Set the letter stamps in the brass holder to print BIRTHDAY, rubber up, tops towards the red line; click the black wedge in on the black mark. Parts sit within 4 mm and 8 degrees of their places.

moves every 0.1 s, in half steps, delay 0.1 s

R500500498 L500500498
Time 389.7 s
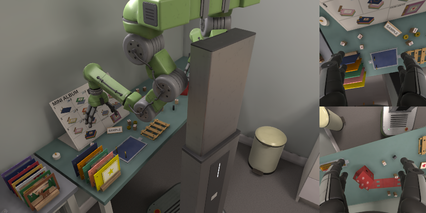C534 R554674592500600500424500435126t518426647i518574647m482574647r482426647e562636519 L425680491500600500576500565126t518574647i518426647m482426647r482574647e488640453

E510500
E535499
R502498498 E568497
E597496
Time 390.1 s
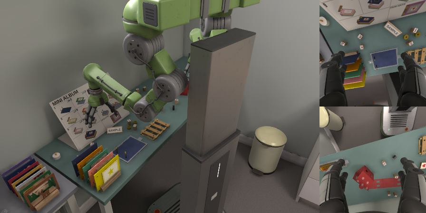C534 R554674592500600500424500435126t518426647i518574647m482574647r482426647e562636519 L425680491500600500576500565126t518574647i518426647m482426647r482574647e488640453

L502498498 E613495
E610495
E588496
E554498
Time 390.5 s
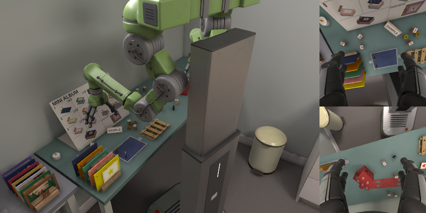C534 R554674592500600500424500435126t518426647i518574647m482574647r482426647e562636519 L425680491500600500576500565126t518574647i518426647m482426647r482574647e488640453

hold
hold
hold
hold
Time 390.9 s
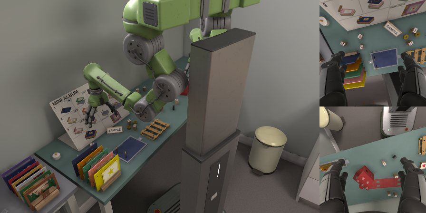C534 R554674592500600500424500435126t518426647i518574647m482574647r482426647e562636519 L425680491500600500576500565126t518574647i518426647m482426647r482574647e488640453

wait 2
L490496502500494500500t500497500i500504500m500504500r500496500
L479492505500486500500t500491500i500509500m500509500r500491500
L466486509500474500500t500488500i500512500m500512500r500488500e471484516
L454480511500462500500t500490500i500511500m500511500r500489500e462474522
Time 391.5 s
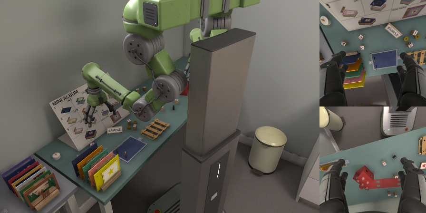C534 R554674592500600500424500435126t518426647i518574647m482574647r482426647e562636519 L422679492500600500571500571119t518568647i518433647m482433647r482567647e484638455

L448478508501454501500t500493500i500511500m500511500r500489500e459472522
L449480501501450501500t500494500i500511500m500511500r500489500e461476518
L452480495500450500500t500495500i500511500m500511500r500489500e464476515
L455480492499450501500t500494500i500511500m500511500r500489500e465478513
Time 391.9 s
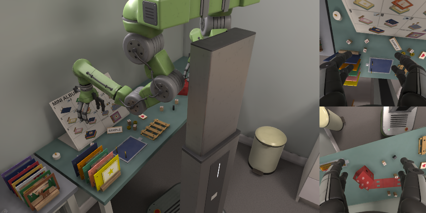C534 R554674592500600500424500435126t518426647i518574647m482574647r482426647e562636519 L411675493501600500542500591094t518557647i518447647m482447647r482553647e475632459

L456480491500448503500t500493500i500511500m500511500r500489500e466488512
L459482491501448501500t500492500i500511500m500511500r500489500e465496511
L459484491500448500500t500491500i500512500m500512500r500488500e465494511
L459482491499448501500t500491500i500512500m500512500r500488500e466484509
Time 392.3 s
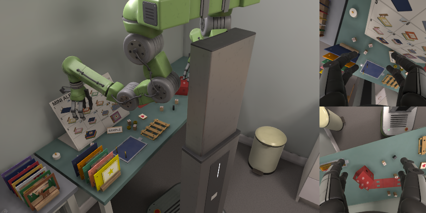C534 R554674592500600500424500435126t518426647i518574647m482574647r482426647e562636519 L401671492501600500505500600073t518548647i518460647m482460647r482540647e467630462

L460482489499450501500t500491500i500511500m500511500r500489500e468484508
L460482489501448501500t500491500i500505500m500505500r500495500e469482506
L462482488501448501500t500488500i500504500m500504500r500496500
L460480484500448500500t500499499i500503499m500503499r500497499
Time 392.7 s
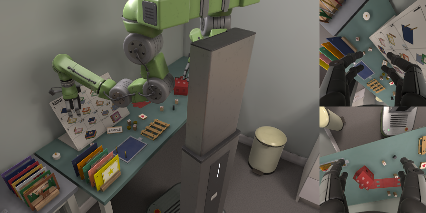C534 R554674592500600500424500435126t518426647i518574647m482574647r482426647e562636519 L392668490500600500466500594050t518537647i518470647m482470647r482530647e460626463

L461480480500450500500t500491498i500517496m500517496r500483496e468482502
L461480477499450501500t500497500i500501500m500501500r500499500e469484501
L460480475499450501500t500496501e467486499
L458478474500450500500t500498501e466478498
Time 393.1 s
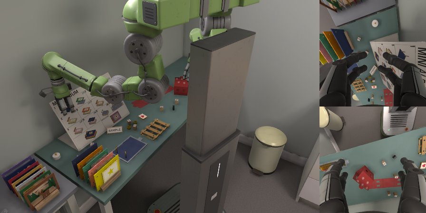C534 R554674592500600500424500435126t518426647i518574647m482574647r482426647e562636519 L382663485501600500430501571037t518529647i518476646m482476646r482524646e452623464

L457476473501452501500e463478498
L457476473500456503500e465476496
L463480475499470501500e467474496
L470482479499482501500
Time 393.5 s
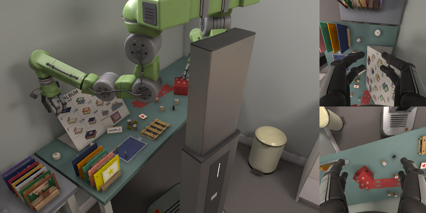C534 R554674592500600500424500435126t518426647i518574647m482574647r482426647e562636519 L373659480500600500412500548038t518528647i518473647m482473647r482527647e444617463

L481488488
L493492493
L500498497
L501498499
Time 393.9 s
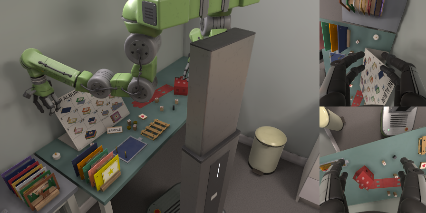C534 R554674592500600500424500435126t518426647i518574647m482574647r482426647e562636519 L369657478500600500410500543038t518527647i518473647m482473647r482527647e442616463

hold
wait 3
L504498499
hold
L504496499
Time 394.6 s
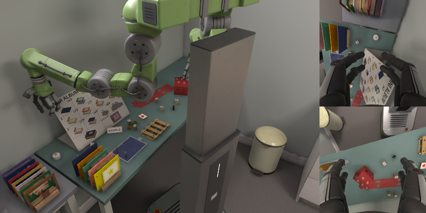C534 R554674592500600500424500435126t518426647i518574647m482574647r482426647e562636519 L369657478500600500410500544038t518527647i518473647m482473647r482527647e442616463

hold
hold
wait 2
Re500512506
hold
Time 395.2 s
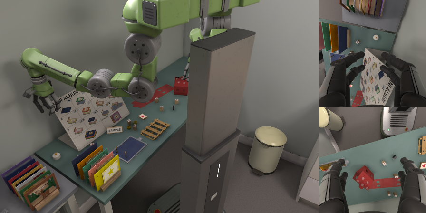C534 R554674592500600500424500435126t518426647i518574647m482574647r482426647e562637519 L369657478500600500410500544038t518527647i518473647m482473647r482527647e442616463

hold
hold
hold
hold
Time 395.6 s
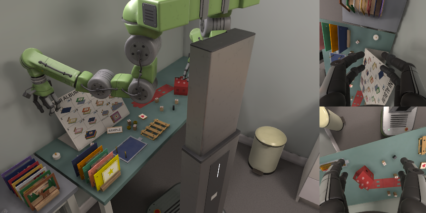C534 R554674592500600500424500435126t518426647i518574647m482574647r482426647e562637520 L369657478500600500410500544038t518527647i518473647m482473647r482527647e442616463

B502497503
B508489513
B518477528
L506498508500500500500 B527467542
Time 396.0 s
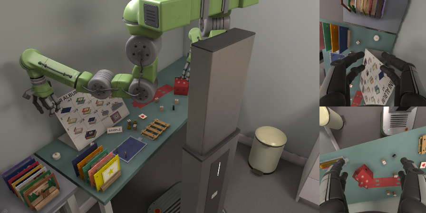C534 R550673596500600501427501432126t518426647i518574647m482574647r482426647e561637526 L370657475500600500408500540038t518527647i518473647m482473647r482527647e444616465

B533459550
B534457553
B533459550
B527466542
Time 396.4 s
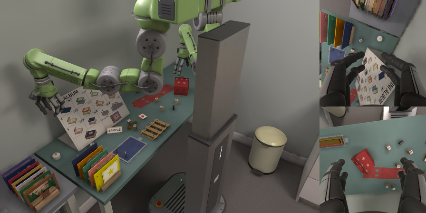C534 R535675622500600499438499421126t518426647i518574647m482574647r482426647e556637552 L376657476500600499403500526038t518527647i518473647m482473647r482527647e449616473

B519477530
B509490515
hold
Re496510512
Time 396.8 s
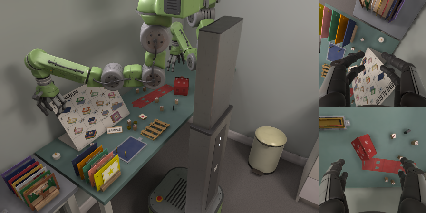C534 R527674629500600500443500418126t518426647i518574647m482574647r482426647e553637560 L376657473500600500402500520038t518527647i518473647m482473647r482527647e451616475

hold
hold
L500498512
hold
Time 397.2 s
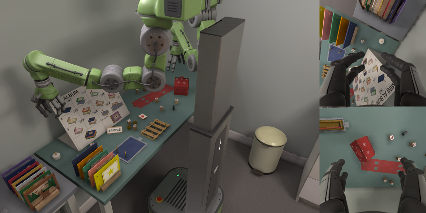C534 R527674628500600500443500418126t518426647i518574647m482574647r482426647e552638560 L377657472500600500402500520038t518527647i518473647m482473647r482527647e450616475

hold
hold
hold
R491502494500498500500t500504500i500496500m500496500r500504500
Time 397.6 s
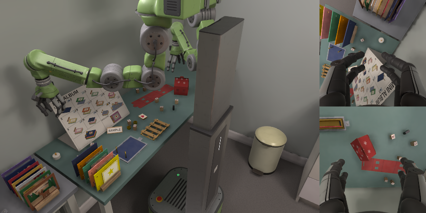C534 R527674628500600500443500418126t518426647i518574647m482574647r482426647e552638560 L376657473500600500402500520038t518527647i518473647m482473647r482527647e451616476

R476510496501496502500t500510500i500490500m500490500r500510500e499500503
R453520496501492502500t500512500i500489500m500489500r500511500e497500502
R435528493502486503500t500510500i500489500m500489500r500511500e494504506
R426530492503482505500t500507500i500489500m500489500r500511500
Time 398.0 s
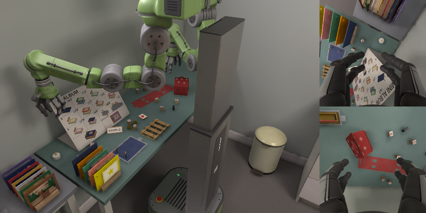C534 R517678627499600501448500415107t518439647i518561647m482561647r482438647e552638561 L376657473500600500402500520038t518527647i518473647m482473647r482527647e450616476

R424530488503482505500t500505500i500489500m500489500r500511500 L503498501
R422530485501480506500t500505500i500489500m500489500r500511500
R422530485503478508500t500506500i500489500m500489500r500511500
R424532484503476508500t500507500i500489500m500489500r500511500
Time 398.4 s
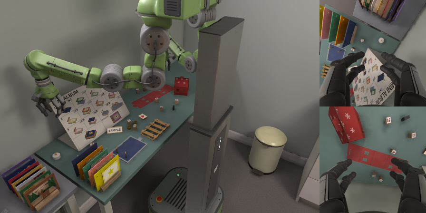C534 R500685624496600502461500408086t518446647i518548647m482548647r482452647e549642564 L376657473500600500402500520038t518527647i518473647m482473647r482527647e450616476

R424532484503476508500t500508500i500489500m500489500r500511500
R424530484503474508500t500509500i500489500m500489500r500511500
R424530484503474508500t500509500i500488500m500488500r500512500
R425530481501474509500t500509500i500489500m500489500r500511500
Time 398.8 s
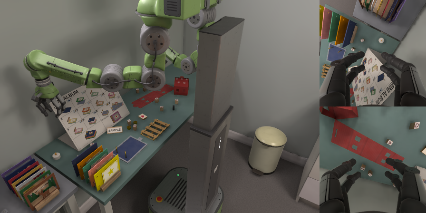C534 R483692621491600502479501402062t518457647i518535647m482535647r482465647e544645567 L376657473500600500402500520038t518527647i518473647m482473647r482527647e450616476

R425528478501474509500t500509500i500494500m500494500r500506500
R424528476501474509500t500512499i500496499m500496499r500504499
R424530476501476509500t500504499i500493498m500493498r500507498
R427530477500478507500t500515496i500476492m500476492r500524492
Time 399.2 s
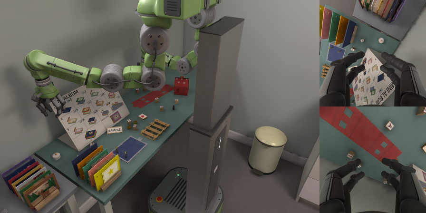C534 R466699616486599501498500400043t518468646i518527646m482527646r482473646e537646570 L376657473500600500402500520038t518527647i518473647m482473647r482527647e451616476

R426528475500478507500t500504500i500500501m500500501r500500501
R425528474500478507500t500510498i500491498m500491498r500509498
R425528474500480507500t500497502i500512503m500512503r500488503
R428528474500484507500
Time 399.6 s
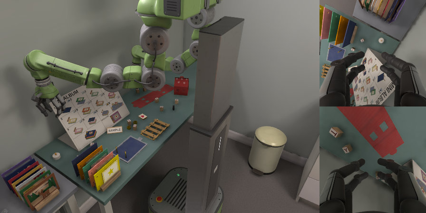C534 R449705610482598498514500401025t518477645i518518645m482518645r482482645e527646573 L376657473500600500402500520038t518527647i518473647m482473647r482527647e451616476

R433526476499486506500
R448520481
R463514485499496503500
R478508490
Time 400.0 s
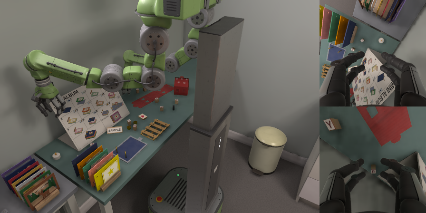C534 R436711605480598496521500402038t518473647i518527646m482527646r482473646e519643575 L376657473500600500402500520038t518527647i518473647m482473647r482527647e451616476

R491502496
R497500499
hold
hold
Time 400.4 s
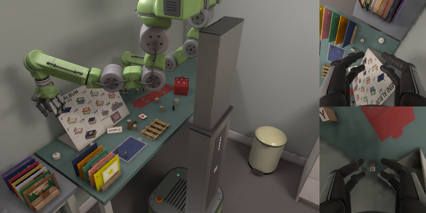C534 R434711605480598496521500402038t518473647i518527646m482527646r482473646e517643575 L376657473500600500402500520038t518527647i518473647m482473647r482527647e451616476

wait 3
R504498500
R507496500
hold
R504498502
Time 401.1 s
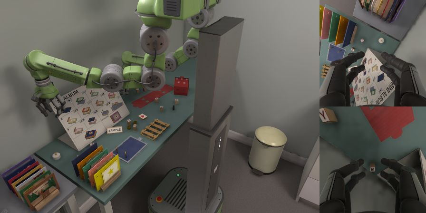C534 R435711605480598496521500402038t518473647i518527646m482527646r482473646e518643575 L376657473500600500402500520038t518527647i518473647m482473647r482527647e451616476

hold
hold
R497506499t500503500i500498500m500498500r500502500
R489514497t500505500i500496500m500496500r500504500
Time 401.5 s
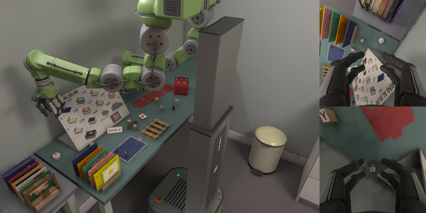C534 R435711605480598496521500402037t518473647i518527646m482527646r482473646e517643575 L376657473500600500402500520038t518527647i518473647m482473647r482527647e451616476

R481522495t500505500
R475526497t500502500i500498500m500498500r500502500
R476534496t500506498i500492498m500492498r500508498
R481536495t500502500i500499500m500499500r500501500
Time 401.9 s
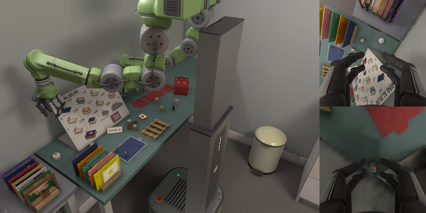C534 R429717604480598496521500402027t518479646i518522646m482522646r482478646e512641577 L376657473500600500402500520038t518527647i518473647m482473647r482527647e451616476

R492534498t500506498i500492498m500492498r500508498
R500528500t500497501i500502501m500502501r500498501
R504518500t500497501
R503506501
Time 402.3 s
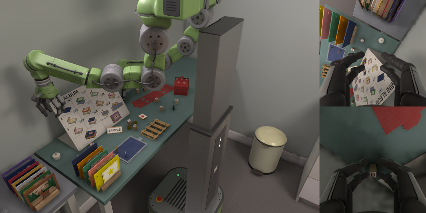C534 R428724604480598496521500402024t518479646i518520646m482520646r482480646e509641578 L376657473500600500402500520038t518527647i518473647m482473647r482527647e451616476

Ri500502501m500502501r500498501
R503500501
Rt500503500i500498500m500498500r500502500
Rt500505500i500495500m500495500r500505500
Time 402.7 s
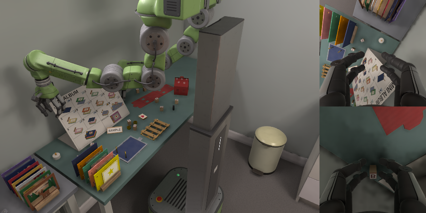C534 R428724604480598496521500402026t518479647i518521647m482521647r482479647e509641578 L376657473500600500402500520038t518527647i518473647m482473647r482527647e451616476

Rt500505500
Rt500504500i500495500m500495500r500505500
Rt500503499i500497499m500497499r500503499
Rt500507498i500490497m500490497r500510497
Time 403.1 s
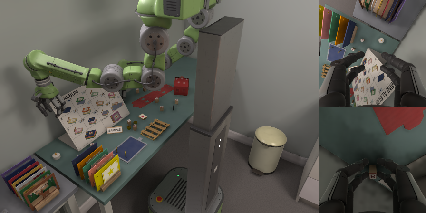C534 R428724604480598496521500402014t518485646i518515646m482516646r482484646e509641578 L376657473500600500402500520038t518527647i518473647m482473647r482527647e451616476

Rt500511495i500484493m500484493r500516493
Rt500512495i500483493m500481492r500519492
Rt500495502i500506503m500500501r500500501
hold
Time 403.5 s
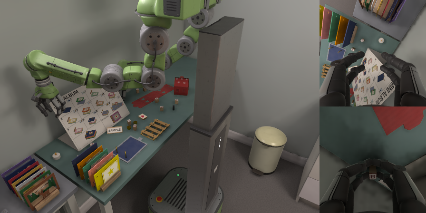C534 R428724604480598496521500402000t518492644i518506643m482515646r482485646e509641578 L376657473500600500402500520038t518527647i518473647m482473647r482527647e451616476

hold
R503492501
R503484501
R503468501
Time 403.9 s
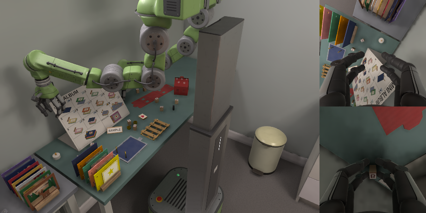C534 R428723604480598496521500402012t518486646i518514646m482516647r482484647e509641577 L376657473500600500402500520038t518527647i518473647m482473647r482527647e451616476

R507458503m500498499r500502499
R527460516r500503499
R546472533m500497499
R555490539
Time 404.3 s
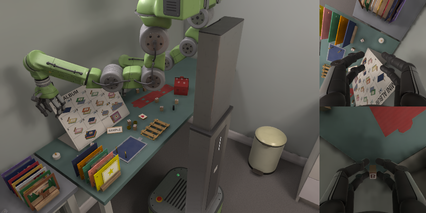C534 R433715607480598496521500402012t518486646i518514647m482516647r482484647e515642577 L376657473500600500402500520038t518527647i518473647m482473647r482527647e451616476

R552506538
R537518526r500503499
R520522513500502500500m500497499
R508524505
